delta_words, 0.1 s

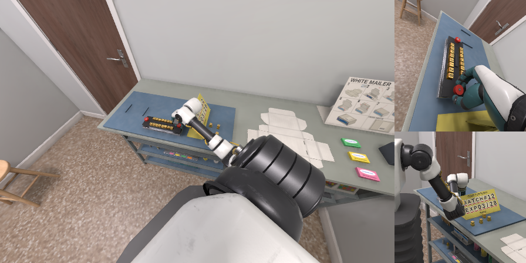R -112 627 522, 1 100 0, -80 1 61, 26, tips 16 26 124, 24 68 125, 6 67 125, -10 43 56, -22 42 51. Base. Head -46 53. Camera 1548, 0 80 60, 100 0 0

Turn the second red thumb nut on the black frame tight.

R up 1 tipnear 1 ccw 29 tipleft 1 close 1t500501500i500500500m500500500r500500500l500500500 B500500500
